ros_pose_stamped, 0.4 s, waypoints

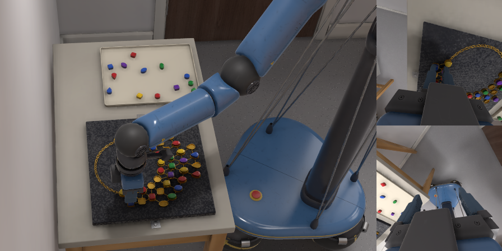R 532 12 141, 0 0 -100, 0 -100 0, 94. L 315 706 48, 0 0 -100, 60 -80 0, 19. Base. Camera -69 1438 1387, 21 -58 -79, -90 -44 9
right_pose: {position: {x: 0.5316, y: 0.0116, z: 0.1414}, orientation: {x: 1.000, y: 0.000, z: 0.000, w: 0.000}}
right_gripper: {position: 0.0940}
left_pose: {position: {x: 0.3155, y: 0.7060, z: 0.0476}, orientation: {x: -0.949, y: -0.315, z: -0.001, w: 0.000}}
left_gripper: {position: 0.0188}
base: {forward: 0.0000, left: 0.0000, turn_left: 0.000}

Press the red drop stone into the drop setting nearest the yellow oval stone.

right_pose: {position: {x: 0.5317, y: 0.0111, z: 0.1411}, orientation: {x: 1.000, y: 0.000, z: 0.000, w: 0.000}}
left_pose: {position: {x: 0.3887, y: 0.6036, z: 0.0574}, orientation: {x: -0.852, y: -0.523, z: 0.000, w: 0.000}}
base: {forward: 0.0001, left: 0.0003, turn_left: 0.000}
